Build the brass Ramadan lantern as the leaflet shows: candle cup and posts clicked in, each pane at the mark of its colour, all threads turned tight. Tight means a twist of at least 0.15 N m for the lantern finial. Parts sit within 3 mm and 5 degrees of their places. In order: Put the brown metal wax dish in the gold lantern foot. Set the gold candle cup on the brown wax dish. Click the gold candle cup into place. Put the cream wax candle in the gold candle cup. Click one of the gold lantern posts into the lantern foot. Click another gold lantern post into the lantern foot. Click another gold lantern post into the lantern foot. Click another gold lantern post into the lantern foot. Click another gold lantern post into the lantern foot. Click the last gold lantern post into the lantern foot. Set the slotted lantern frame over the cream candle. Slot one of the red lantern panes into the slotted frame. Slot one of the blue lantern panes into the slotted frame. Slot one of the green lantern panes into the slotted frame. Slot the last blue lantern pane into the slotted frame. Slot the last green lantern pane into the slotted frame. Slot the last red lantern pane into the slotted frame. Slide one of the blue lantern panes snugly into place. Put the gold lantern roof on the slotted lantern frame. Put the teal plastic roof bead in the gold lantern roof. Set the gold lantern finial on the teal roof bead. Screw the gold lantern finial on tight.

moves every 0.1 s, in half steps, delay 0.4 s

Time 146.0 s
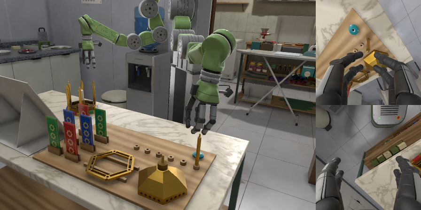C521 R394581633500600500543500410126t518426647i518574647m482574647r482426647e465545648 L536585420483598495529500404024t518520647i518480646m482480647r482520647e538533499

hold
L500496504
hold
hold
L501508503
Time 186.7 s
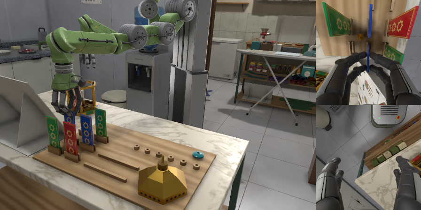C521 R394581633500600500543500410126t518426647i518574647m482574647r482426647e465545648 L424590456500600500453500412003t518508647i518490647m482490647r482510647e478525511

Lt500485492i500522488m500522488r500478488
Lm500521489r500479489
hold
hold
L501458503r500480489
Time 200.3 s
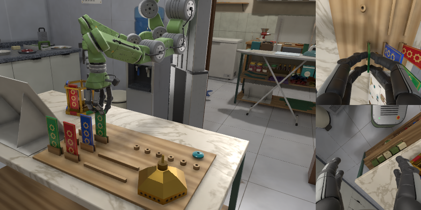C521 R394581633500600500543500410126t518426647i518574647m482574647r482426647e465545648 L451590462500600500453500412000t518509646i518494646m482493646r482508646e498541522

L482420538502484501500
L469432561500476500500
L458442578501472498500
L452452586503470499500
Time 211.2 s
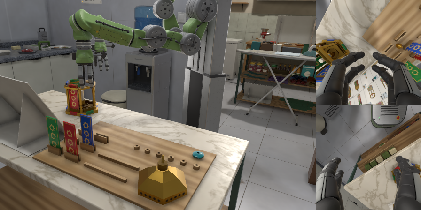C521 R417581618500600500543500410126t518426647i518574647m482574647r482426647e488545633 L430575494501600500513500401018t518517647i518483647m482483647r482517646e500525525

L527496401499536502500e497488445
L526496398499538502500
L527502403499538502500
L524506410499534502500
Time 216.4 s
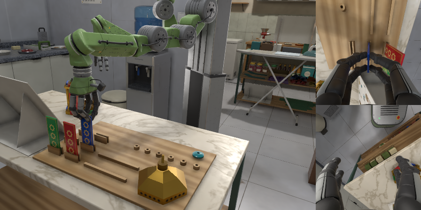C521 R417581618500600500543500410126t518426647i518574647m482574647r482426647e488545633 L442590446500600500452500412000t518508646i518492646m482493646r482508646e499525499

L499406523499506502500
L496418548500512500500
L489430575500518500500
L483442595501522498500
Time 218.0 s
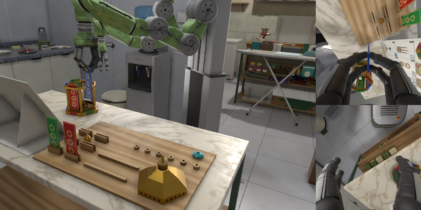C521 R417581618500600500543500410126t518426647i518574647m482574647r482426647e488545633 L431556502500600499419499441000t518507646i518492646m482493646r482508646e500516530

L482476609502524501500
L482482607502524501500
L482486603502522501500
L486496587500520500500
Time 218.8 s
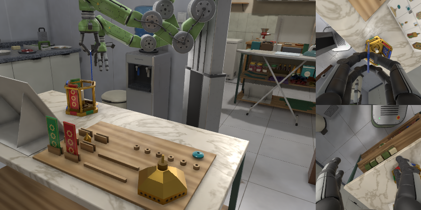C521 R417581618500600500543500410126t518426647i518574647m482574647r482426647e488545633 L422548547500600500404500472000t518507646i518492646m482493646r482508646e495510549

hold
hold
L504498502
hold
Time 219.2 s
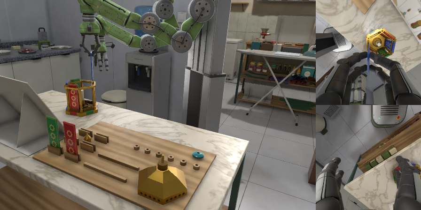C521 R417581618500600500543500410126t518426647i518574647m482574647r482426647e488545633 L421552552500600500403500477000t518507646i518492646m482493646r482508646e495514550

hold
hold
hold
hold
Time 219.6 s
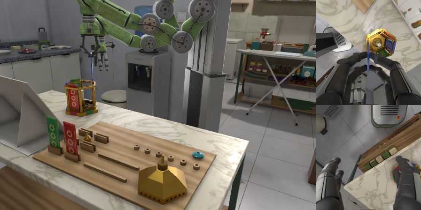C521 R417581618500600500543500410126t518426647i518574647m482574647r482426647e488545633 L421552552500600500403500477000t518507646i518492646m482493646r482508646e495514550

L503498497
L504498495
hold
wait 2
L504500495503502499500
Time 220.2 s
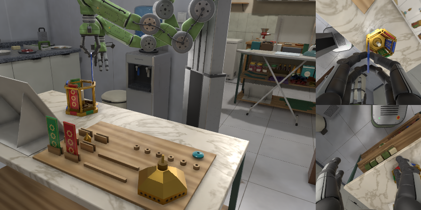C521 R417581618500600500543500410126t518426647i518574647m482574647r482426647e488545633 L421552551500600500403500477000t518507646i518492646m482493646r482508646e495514550

L506502491
L506506491
L504508495
L503516499
L503520499
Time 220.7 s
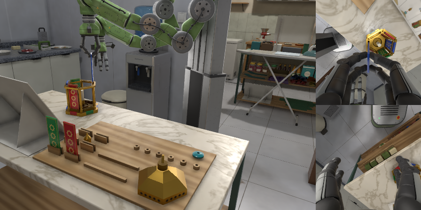C521 R417581618500600500543500410126t518426647i518574647m482574647r482426647e488545633 L422552551501600501403501478000t518507646i518492646m482493646r482508646e495514549

L504514500
hold
hold
L503520499502502501500
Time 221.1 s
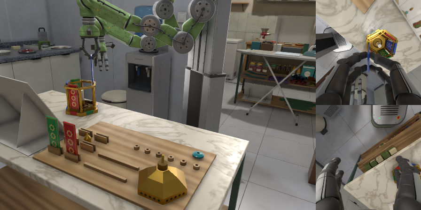C521 R417581618500600500543500410126t518426647i518574647m482574647r482426647e488545633 L422556550501600501403501478000t518507646i518492646m482493646r482508646e495517549

L503542499
L503564499
L502574501
L504580502502500501500
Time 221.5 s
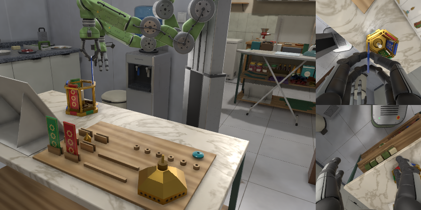C521 R417581618500600500543500410126t518426647i518574647m482574647r482426647e488545633 L422558550500600502402501478000t518507646i518492646m482493646r482508646e495518549

L504576502
L503562499
L503544499
L503526499
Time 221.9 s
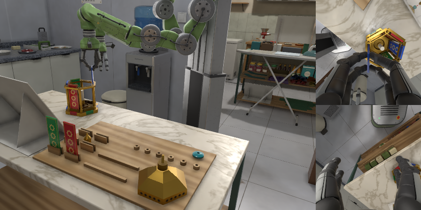C521 R417581618500600500543500410126t518426647i518574647m482574647r482426647e488545633 L422573551501600502402501478000t518507646i518492646m482493646r482508646e496529549

L504518500
L503514499
L503516499
L504512500
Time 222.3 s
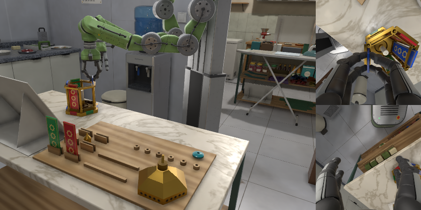C521 R417581618500600500543500410126t518426647i518574647m482574647r482426647e488545633 L422583551501600503402501478000t518507646i518492646m482493646r482508646e497536549

hold
Lm500520490
hold
Lt500488495i500517492m500515493r500484493
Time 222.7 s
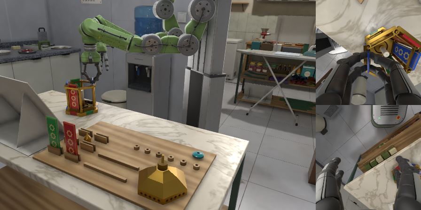C521 R418581618500600500543500410126t518426647i518574647m482574647r482426647e488545633 L422585550500600503402500478000t518507646i518492646m482493646r482508646e497537549

L504510502t500496499i500506498m500506498r500494498
L504508502t500501500i500499500m500499500r500501500
Lt500501500i500499500m500499500r500501500
Lt500502500i500499500m500499500r500502500
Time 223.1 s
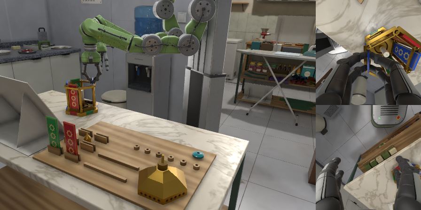C521 R417581618500600500543500410126t518426647i518574647m482574647r482426647e488545633 L421585550500600503402500478000t518508646i518492646m482492646r482508646e497537549

Lt500502500i500498500m500498500r500502500
L504496500t500505500i500494500m500495500r500505500
L504480500t500505500i500493500m500495500r500505500
L504464500t500502500i500496500m500497500r500502500
L503458499t500503500i500497500m500496500r500503500
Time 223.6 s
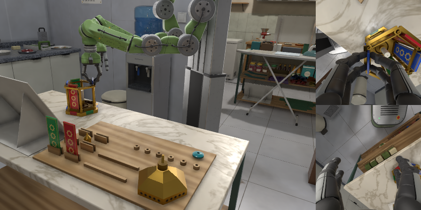C521 R417581618500600500543500410126t518426647i518574647m482574647r482426647e488545633 L421586550500600503402501478004t518510647i518490646m482490646r482510646e497538549

L503464499
L503478499
L503492499
hold
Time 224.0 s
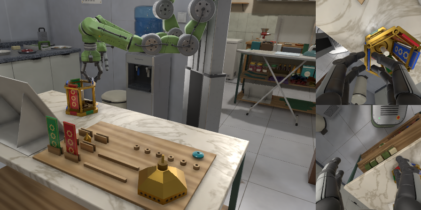C521 R417581618500600500543500410126t518426647i518574647m482574647r482426647e488545633 L422581551500600503402501478014t518515647i518484646m482486646r482514646e497535549

hold
B500500496
B500500485
B500499468
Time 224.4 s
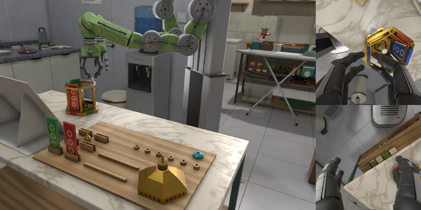C521 R417581618500600500543500410126t518426647i518574647m482574647r482426647e488545633 L422578550500600503402501478018t518517647i518483646m482483646r482517646e497533549

B500497451
B501496439
B501496432
B501497429
B501497431
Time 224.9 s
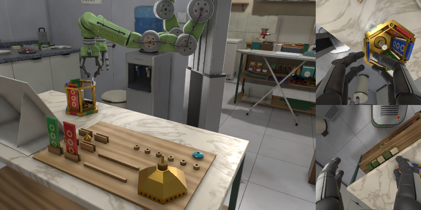C521 R419581626500600500537500407126t518426647i518574647m482574647r482426647e491545639 L419578558500600503401501485018t518517647i518483646m482483646r482517646e492533554

B501497438
B500497450
B500498464
B500499481
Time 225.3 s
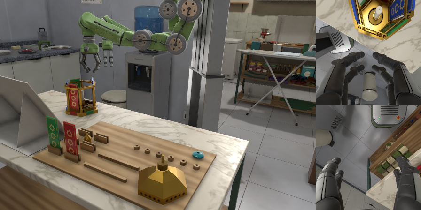C521 R425581653500600500518500402126t518426647i518574647m482574647r482426647e499545651 L412578587501600502400501504018t518517647i518483646m482483646r482517646e483533568

B501501489
B502502482
B504505465
B505506449
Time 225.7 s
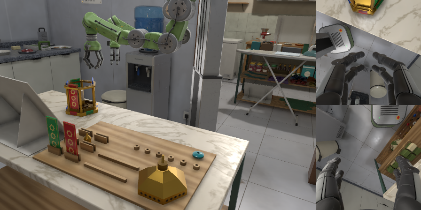C521 R432581670500600500505500400126t518426647i518574647m482574647r482426647e504545657 L410578606501600502402501517018t518517647i518483646m482483646r482517646e479533576

B507508438
B507508432
B507508430
B507508433
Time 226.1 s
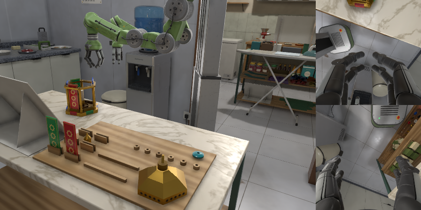C521 R436581677500600500498500400126t518426647i518574647m482574647r482426647e507545659 L410578614502600502403501524018t518517647i518483646m482483646r482517646e475533580

B506507442
B505506455
B503503472
B501502488
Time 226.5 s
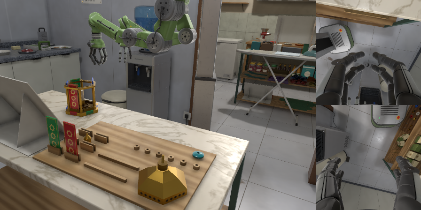C521 R450581694500600500478500402126t518426647i518574647m482574647r482426647e516545663 L411578638502600502410501543018t518517647i518483646m482483646r482517646e469533592

hold
hold
hold
hold
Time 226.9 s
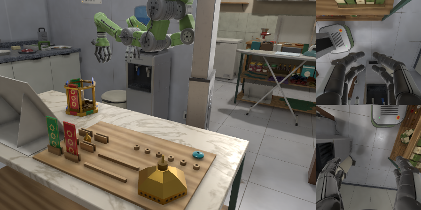C521 R459581703500600500467500405126t518426647i518574647m482574647r482426647e520545664 L414578651502600501415501553018t518517647i518483646m482483646r482517646e467533598

hold
L493496480500496500500
L488494461500492500500
L481492445500488500500
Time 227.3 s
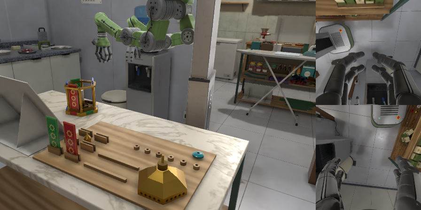C521 R459581702500600500467500405126t518426647i518574647m482574647r482426647e520545664 L415578651502600502415501553018t518517647i518483646m482483646r482517646e467533597

L477490435500486500500
L471488417500482500500
L465488400500480500500
L465486389498478499500
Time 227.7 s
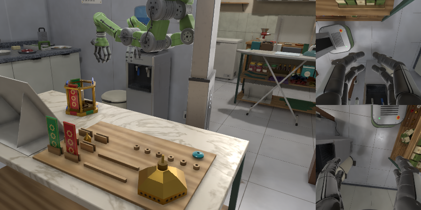C521 R459581703500600500467500405126t518426647i518574647m482574647r482426647e520545664 L413577646502600502413501550018t518517647i518483646m482483646r482517646e467534594

Re497502501 L466484387498476499500e499486450
L469484386498476499500
L471486387498476499500
L475486386497476501500
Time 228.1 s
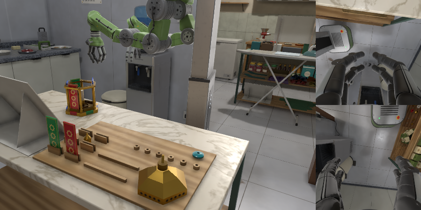C521 R459581703500600500467500405126t518426647i518574647m482574647r482426647e520545664 L406575628501600503407500538018t518517647i518483646m482483646r482517646e467534584

L477484387497474501500
L479484386498474499500
L479486386498476499500
L484486386498476499500
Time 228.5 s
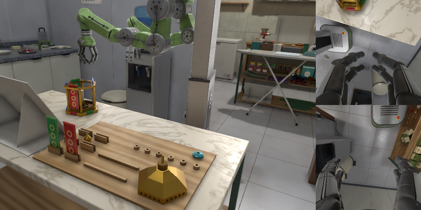C521 R459581702500600500467500405126t518426647i518574647m482574647r482426647e520545664 L399572605501600503402501521018t518517647i518483646m482483646r482517646e467532574

L488484385498476499500
L490484386497474501500
L493484385497474501500
L495484386498476499500
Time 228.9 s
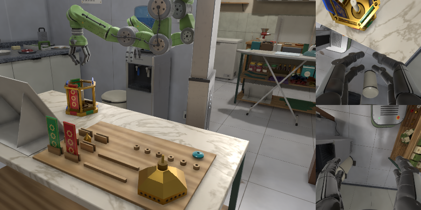C521 R459581702500600500467500405126t518426647i518574647m482574647r482426647e520545664 L395569581501600502400501503018t518517647i518483646m482483646r482517646e466530565

L497484384498476499500
L501484386497474501500
L504484385497474501500
L508484385497474501500
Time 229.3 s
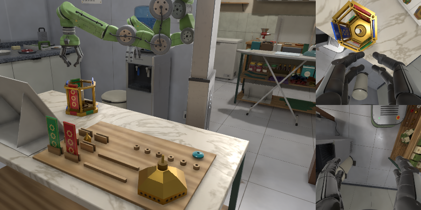C521 R459581702500600500467500405126t518426647i518574647m482574647r482426647e520545664 L392566557500600502401501484018t518517647i518483646m482483646r482517646e465527556

L510484385500476500500
L512484386500476500500
L514482387497476501500
L518484386497474501500
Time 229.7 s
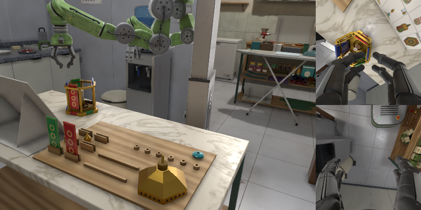C521 R459581702500600500467500405126t518426647i518574647m482574647r482426647e520545664 L392563533500600502406501467018t518517647i518483646m482483646r482517646e463524547

L522484388498474499500
L524484387498476499500
L526482388497476501500
L527484390497476501500
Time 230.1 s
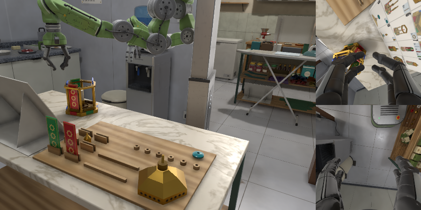C521 R459581702500600500467500405126t518426647i518574647m482574647r482426647e520545664 L394560509500600502413501451018t518517647i518483646m482483646r482517646e461521536

L531484392497476501500
L533486392497476501500
L536488391497476501500
L537498392497476501500
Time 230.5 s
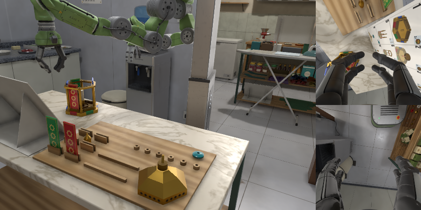C521 R459581702500600500467500405126t518426647i518574647m482574647r482426647e520545664 L399557485500600502424501436018t518517647i518483646m482483646r482517646e460517524

L538512395497476501500
L537536403497478501500
L535558415497480501500
L527582438497484501500
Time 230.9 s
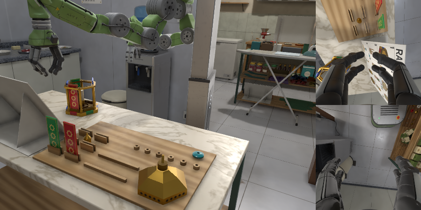C521 R459581702500600500467500405126t518426647i518574647m482574647r482426647e520545664 L406555462500600502436501423018t518517647i518483646m482483646r482517646e459514511

L518594462497488501500
L509584482497492501500
L503562497
L501536503
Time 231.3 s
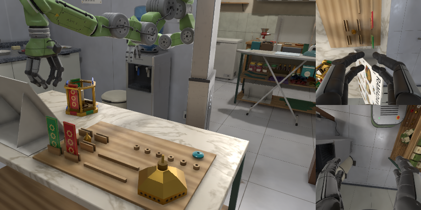C521 R459581702500600500467500405126t518426647i518574647m482574647r482426647e520545664 L413564442501600502448502414018t518517647i518483646m482483646r482517646e461517500

L503520503
hold
L504502502
hold
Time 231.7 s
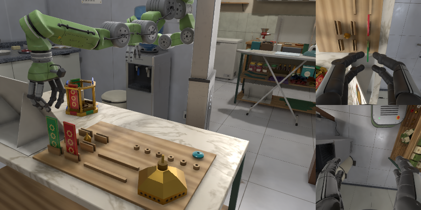C521 R459581702500600500467500405126t518426647i518574647m482574647r482426647e520545664 L414580439501600501453501412018t518517647i518483646m482483646r482517646e461525499

hold
hold
hold
L502496505
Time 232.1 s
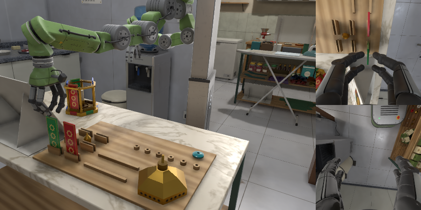C521 R459581702500600500467500405126t518426647i518574647m482574647r482426647e520545664 L414582439500600501452501412018t518517647i518483646m482483646r482517646e462526499

L503496508
L503496508
hold
hold
hold
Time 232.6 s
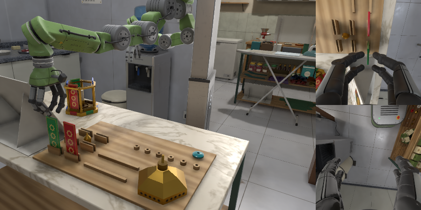C521 R459581702500600500467500405126t518426647i518574647m482574647r482426647e520545664 L414581439500600501452501412018t518517647i518483646m482483646r482517646e462526499

L502506501500498500500
L503516499
L504526500
L504532500
L504530502
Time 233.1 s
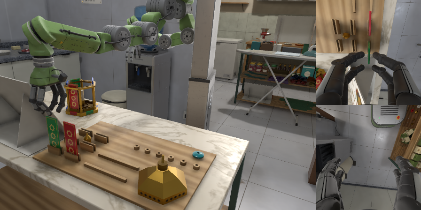C521 R459581702500600500467500405126t518426647i518574647m482574647r482426647e520545664 L414582439500600501453501412018t518517647i518483646m482483646r482517646e462527500

L503520503
L503510503
hold
hold
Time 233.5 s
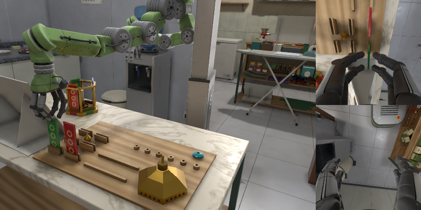C521 R459581702500600500467500405126t518426647i518574647m482574647r482426647e520545664 L415588439500600501453501412018t518517647i518483646m482483646r482517646e462529500

Lt500497500i500502500m500502500r500498500
Lt500495500i500505500m500504500r500496500
Lt500495500
Lt500495500i500505500m500504500r500496500
Lt500495500i500505500m500504500r500496500
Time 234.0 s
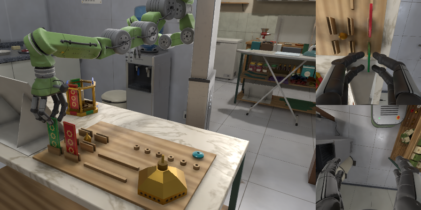C521 R459581702500600500467500405126t518426647i518574647m482574647r482426647e520545664 L415590439500600501453501412018t518517647i518483646m482483646r482517646e462530500

Lt500495500i500505500m500504500r500496500
Lt500495500i500505500m500504500r500496500
Lt501500500i500500499m500504501r500496501
Li500500499m500499500r500496500
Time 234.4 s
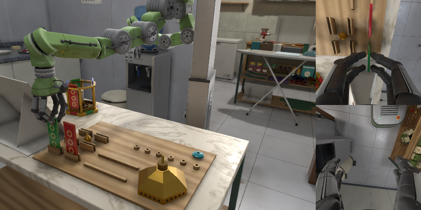C521 R459581702500600500467500405126t518426647i518574647m482574647r482426647e520545664 L414590439500600501453501412006t518510647i518488646m482487646r482512646e462530500

Lt500494498i500507497m500505498r500496498
Lt500488494i500516493m500514493r500487493
Lt500483492i500524489m500522489r500480489
Lt500483491i500525487m500523488r500479488
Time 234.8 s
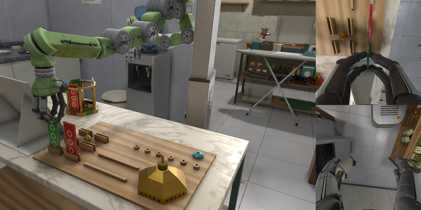C521 R459581702500600500467500405126t518426647i518574647m482574647r482426647e520545664 L415590439500600501453501412003t518509647i518489647m482490647r482509647e462530500

hold
Lm500521489
Lr500480489
hold
